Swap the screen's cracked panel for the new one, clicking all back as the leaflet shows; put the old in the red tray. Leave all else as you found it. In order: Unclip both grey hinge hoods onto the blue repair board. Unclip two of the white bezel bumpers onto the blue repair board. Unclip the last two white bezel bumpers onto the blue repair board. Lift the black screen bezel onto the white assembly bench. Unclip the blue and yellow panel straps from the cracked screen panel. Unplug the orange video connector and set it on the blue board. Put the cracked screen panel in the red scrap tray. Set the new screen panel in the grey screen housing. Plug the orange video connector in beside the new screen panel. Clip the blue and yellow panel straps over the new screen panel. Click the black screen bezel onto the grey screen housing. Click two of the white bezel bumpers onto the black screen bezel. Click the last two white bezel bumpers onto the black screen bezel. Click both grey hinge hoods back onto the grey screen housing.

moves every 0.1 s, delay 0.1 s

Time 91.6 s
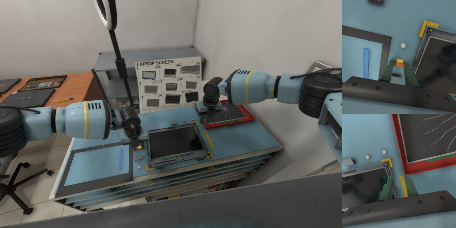C545 R545633363500600500598500521029e595547312 L462644330500600500598500520029e404556291 E492545

L540488490
L549493488
L551496487
L552497487500499500500
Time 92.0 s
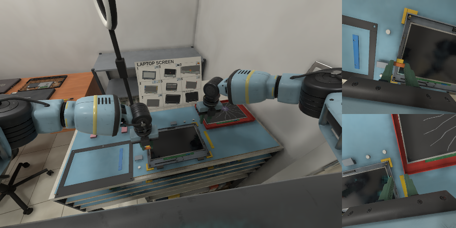C545 R545633363500600500598500521029e595547312 L477638326500600500598500520029e412554295 E492545

L552498487
L550498486
L548498487
L539498490
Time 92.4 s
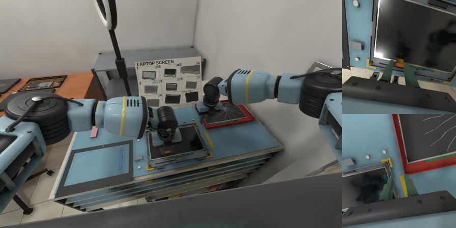C545 R545633363500600500598500521029e595547312 L499636320500600500598500521029e430556298 E492545

L527498493
L513499496
L504500499
hold
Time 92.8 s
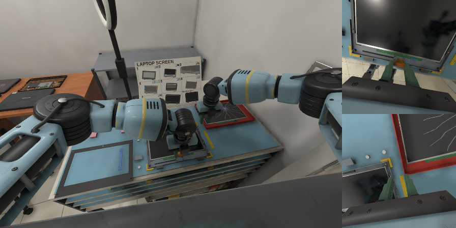C545 R545633363500600500598500521029e595547312 L512636317500600500598500521029e440557299 E492545

hold
hold
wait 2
L499509500
L499517499
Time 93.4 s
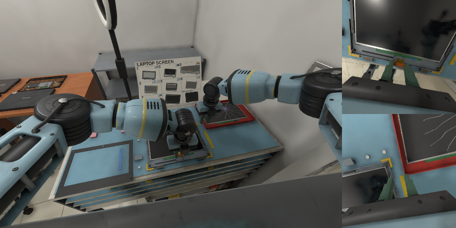C545 R545633363500600500598500521029e595547312 L512636317500600500598500521029e441557299 E492545

L500518499
L500513500
L500509500
L500508499
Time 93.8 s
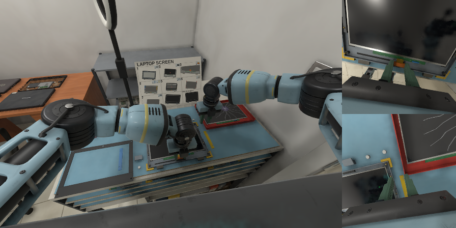C545 R545633363500600500598500521029e595547312 L512642317500600500598500521029e441561298 E492545

hold
hold
hold
L500501500500500500510
L500501500500500500508
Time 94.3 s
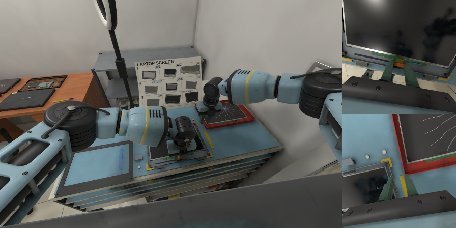C545 R545633363500600500598500521029e595547312 L512644316500600500598500521029e442562298 E492545

R500500500
hold
L500497500
L500493501
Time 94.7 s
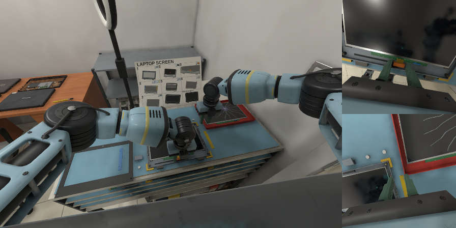C545 R545633363500600500598500521029e595547312 L512644316500600500598500521037e442562298 E492545

L499492501
L499495501
hold
hold
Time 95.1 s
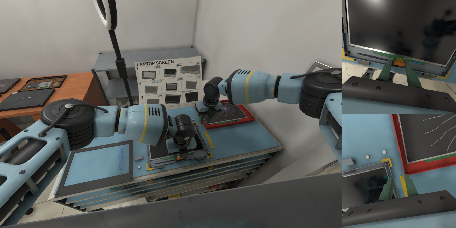C545 R545633363500600500598500521029e595547312 L512642317500600500598500521037e441560298 E492545

L501500500500500500463
hold
hold
hold
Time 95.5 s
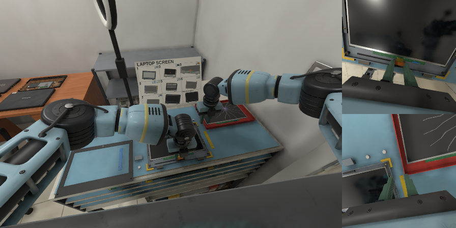C545 R545633363500600500598500521029e595547312 L512642317500600500598500521017e441560298 E492545

hold
hold
L500501500
L500504500
L500508500
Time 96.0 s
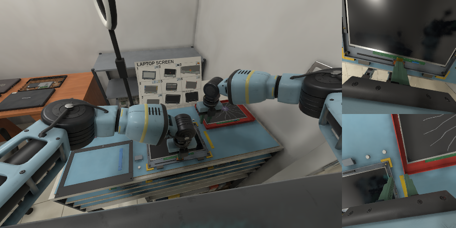C545 R545633363500600500598500521029e595547312 L512642317500600500598500521000e441561298 E492545

L500510500
L499510500
L499509500
hold
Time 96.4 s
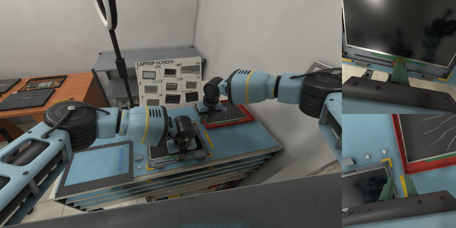C545 R545633363500600500598500521029e595547313 L512644317500600500598500521000e442562299 E492545

hold
hold
L499498500
L497487500
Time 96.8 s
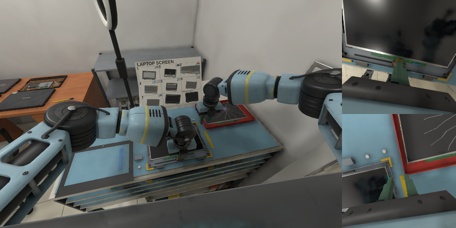C545 R545633363500600500598500521029e595548313 L512644317500600500598500521000e442562298 E492545

L484476502e483479503
L468474504500500500525e468476501
L455484506500500500500
L449495507
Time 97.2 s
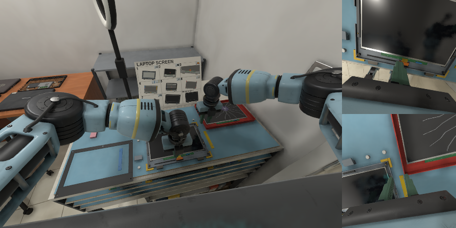C545 R545633363500600500598500521029e595547312 L504636318500600500598500521000e434555299 E492545

L445500508
L445500507
L446500506
L448500506
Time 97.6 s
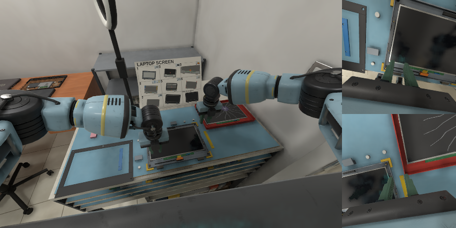C545 R545633363500600500598500521029e595547312 L482635321500600500598500521025e414552295 E492545

L458500505
L470500504
L485500502
hold
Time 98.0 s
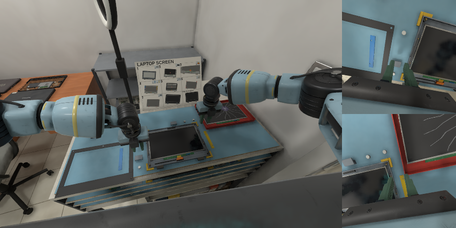C545 R545633363500600500598500521029e595547312 L463635323500600500598500521025e400551289 E492545

L500501500
hold
hold
L500500500
B500502500
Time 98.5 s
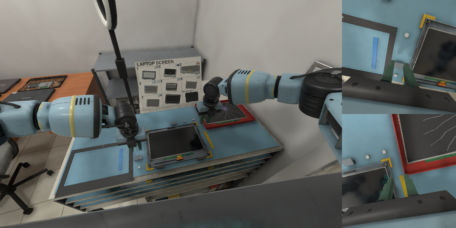C545 R545633363500600500598500521029e595547312 L462635323500600500598500521025e399551289 E492545

B499508500
B497516499
B496524499
B496528498
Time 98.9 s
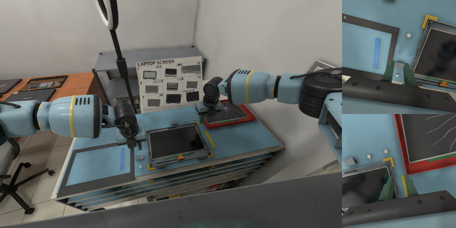C546 R544633363499600500598501521029e594547312 L462635323500600500598500521025e398551288 E492545

B496529498
B496528499
B497524499
B498517499
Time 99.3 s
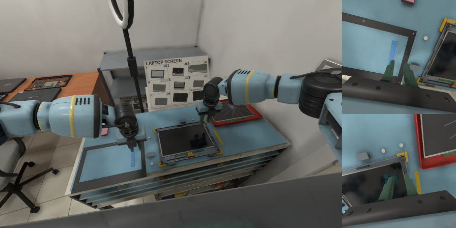C545 R545633363500600500598500521029e595547312 L462635323500600500598500521025e399551289 E492545

B499509499
hold
hold
hold
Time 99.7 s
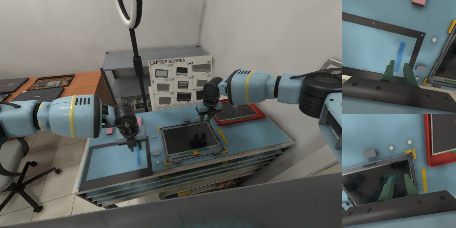C545 R545633363500600500598500521029e595547312 L462635323500600500598500521025e399551289 E492545

hold
hold
hold
hold
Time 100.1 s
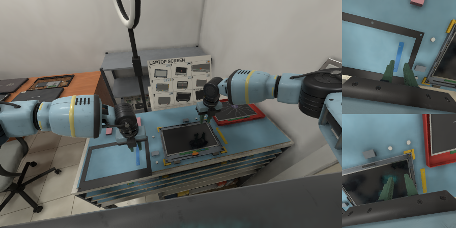C545 R545633363500600500598500521029e595547312 L462635323500600500598500521025e399551289 E492545

R502500500500500500496
R507501496 L500500499
R514502492 L499500498500499500500
R525504487500499500500
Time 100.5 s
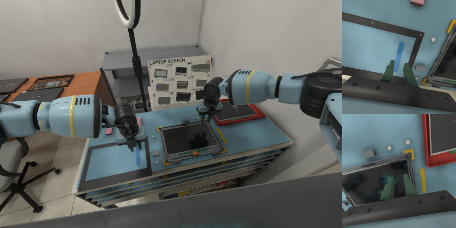C545 R546633362500600500598500521025e596547312 L462635323500600500598500521025e399551289 E492545

R534504484
R538505482
R536505482e529497481
R528505486499499500500
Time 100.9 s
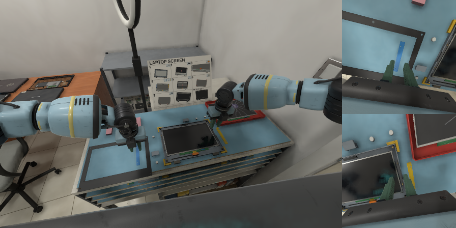C545 R559635356500600500597500522025e609547305 L462635323500600500598500522025e398551289 E492545

R519502491
R510502495
hold
R500500500 L500500500
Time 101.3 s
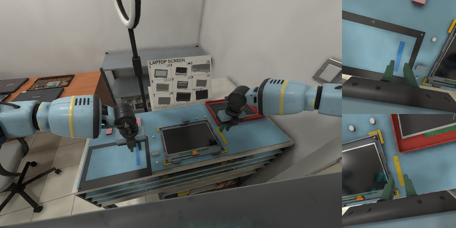C545 R568636352499600500597501523025e615547300 L462635323500600500598500522025e399551289 E492545

hold
hold
R500509500501500499500 L500510500
R500519500 L499520500
R500523500 L499523500
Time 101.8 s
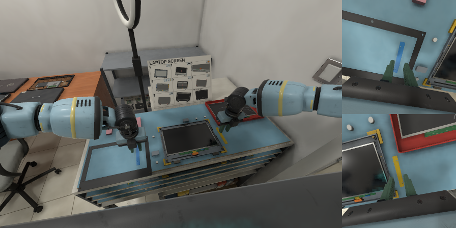C545 R569639352500600500597500523025e615547301 L462638323500600500598500522025e399552289 E492545

R500520501 L500520501
R500516500 L500516500
R501511500 L499512499
R500506500 L499506500
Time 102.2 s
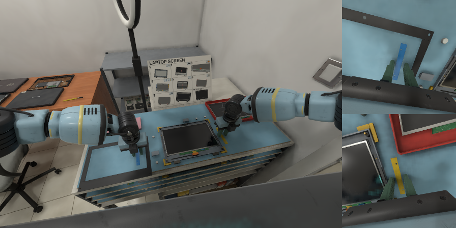C545 R569647351500600500597499523025e613552302 L462646323500600500598500522025e400557289 E492545

hold
hold
R500503500500500500475 L500503499499500500475
hold
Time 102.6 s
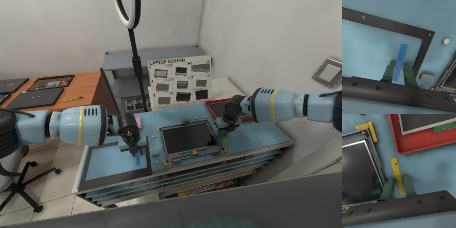C545 R569647352500600500597500523024e613553303 L462646323500600500598500522025e400558289 E492545

hold
L499502500
hold
hold
R502494500 L499493500
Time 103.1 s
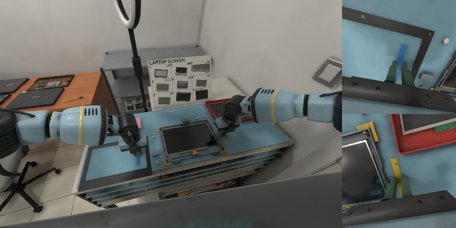C545 R568647352500600500597500523014e613553302 L462646323501600500598499522014e401558289 E492545

R499484501e501489500 L502484501
R486475504 L515478509
R475476506 L529481515
R474484506 L539488520
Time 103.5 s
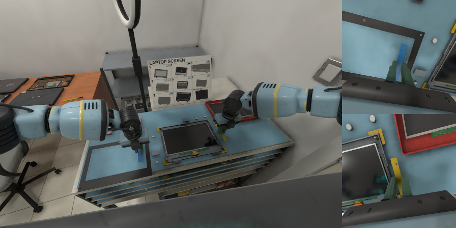C545 R565640352500600501597500523014e613549303 L466640325500600500598500522014e402555290 E492545

R480491506 L542493522
R489497503500501500500 L543495522
L541495521
L533495516
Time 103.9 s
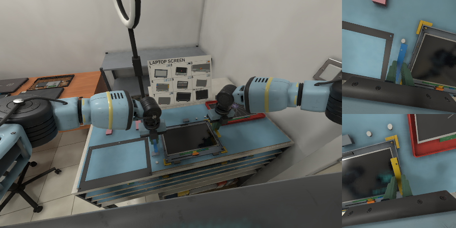C545 R557637354501600501598499522014e608547306 L484636335500600499598500522014e419556296 E492545

R500500500 L522497511
L511499506
hold
hold
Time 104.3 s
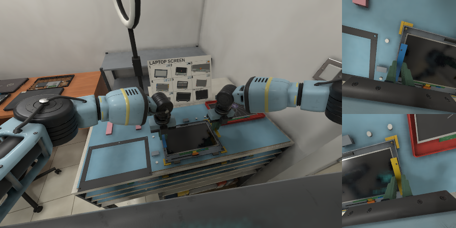C545 R557636354500600501598499522014e607547306 L492635339500600500598500522014e430557298 E492545

hold
hold
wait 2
R500510500499500500500 L500510501
R500519500 L500519501
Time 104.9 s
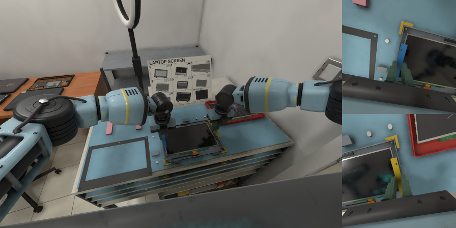C545 R557636354501600501598499522014e608547306 L492635339500600500598500522014e430557298 E492545

R500520501 L501520500
R500514502 L501513501
R500510500500500501500e497502502 L500510500
R500508499 L500508500
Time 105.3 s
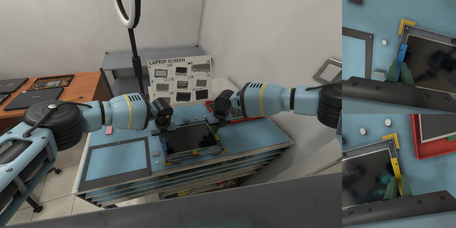C545 R557644355500600500598500522014e606552307 L492643339500600500598500522014e432562298 E492545

R500504500 L500505500
hold
hold
R500502500500500500510 L500501500500500500510
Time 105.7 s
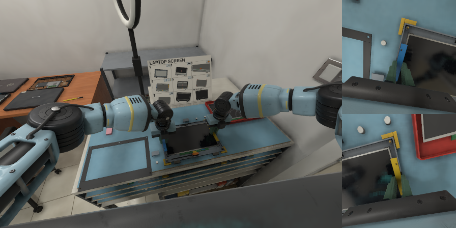C545 R557645354500600500598500522014e605552307 L492644339500600500598500521014e433563298 E492545

R500502500500500500508 L500501500500500500508
hold
hold
R501498500 L500498500
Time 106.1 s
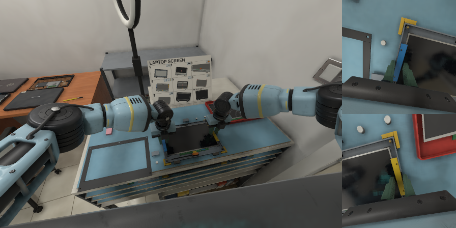C545 R557646354500600500598501522022e605552307 L492645339500600500598500521022e433563298 E492545

R501494500 L500494500
R500492500 L500492500
L500495500
R500499500
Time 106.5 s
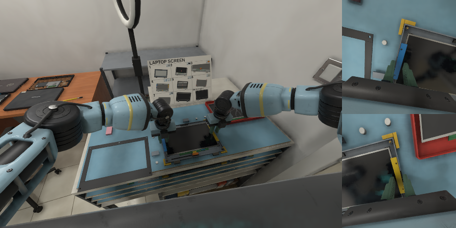C545 R557643354500600500598500522022e606551307 L492642339500600500598500521022e432562298 E492545

R500500500500500500478 L500500501500500500478
hold
hold
hold
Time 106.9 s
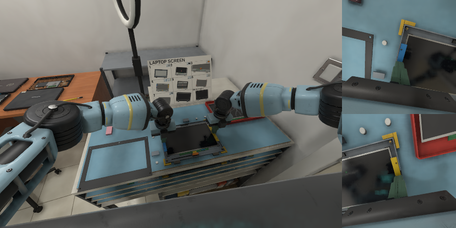C545 R557643354500600500598500522000e606551307 L492642339500600500598500522000e432561298 E492545

hold
R500504500 L500504500
R500508500 L500509499
R500511500 L500511499
R500511500 L500510500
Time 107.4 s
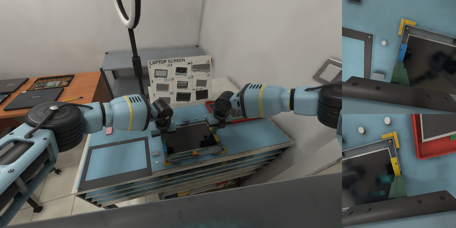C545 R557645354500600500598500522000e606551307 L492644339500600500598500521000e433562298 E492545

L500510500
R500511500
hold
R500511500499500500500
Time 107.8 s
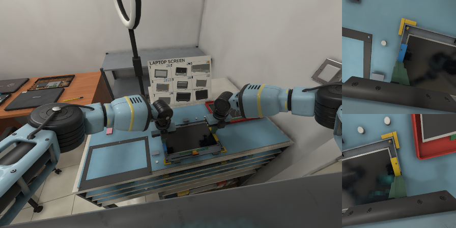C545 R557645356500600500598500522000e605552308 L492644341500600500598500522000e433563299 E492545

hold
R500509500 L500509500
R500503500 L500500500
R500493499 L498490499
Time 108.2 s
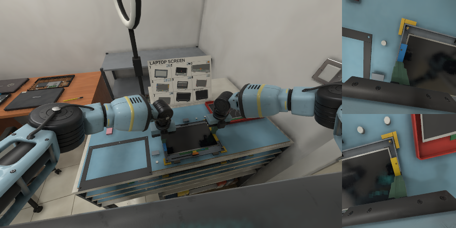C545 R558645355500600500598500522000e605552308 L492644340500600500598500522000e433563299 E492545

R501478496 L488478496e482480500
R502464491 L475470493501500500527
R504469478 L462482487
R507482468e522486484 L454497484
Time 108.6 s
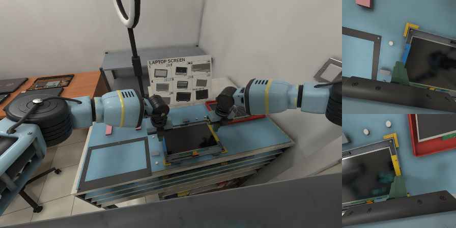C545 R558636352500600500598500522000e609547305 L487636337500600501598500521000e425556298 E492545

R507490472e518490486 L451502484
R505494480 L451500484
R502497489 L451500484
R501501496 L450502483
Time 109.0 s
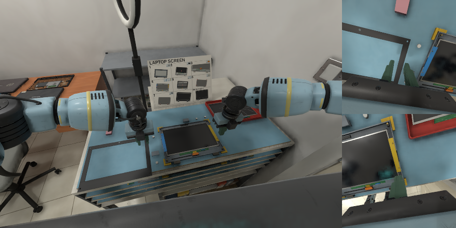C545 R561630341500600500598500522000e617543299 L466635331500600501598500521027e405552292 E492545

L451501484
L451501485
L452501484e465494472
L451501483e467494470
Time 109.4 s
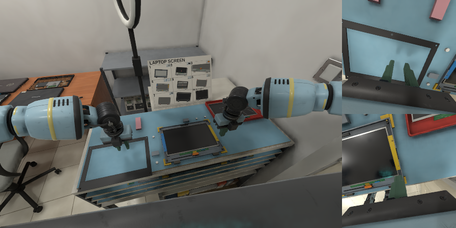C545 R561630341500600500598500522000e618543298 L445635324500600501598500521027e387551281 E492545

L451501483e469496468
L451501484499499500500
L452501484
L454501484
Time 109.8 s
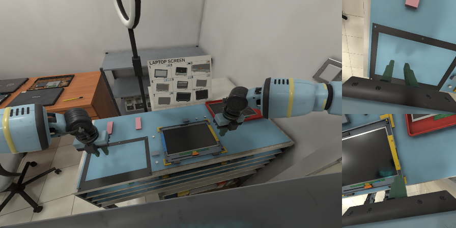C545 R561630341500600500598500522000e618543299 L423635316500600500598500522027e373549266 E492545

L463501487
L474500491
L488500496
hold
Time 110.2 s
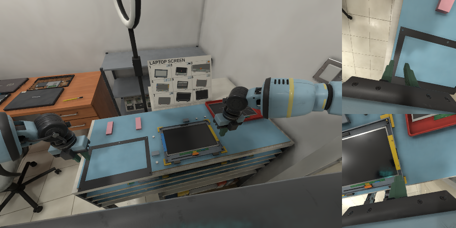C545 R561630341500600500598500522000e618543299 L407635311500600500598500522027e365549254 E492545

L500501500
hold
hold
hold
L500510500
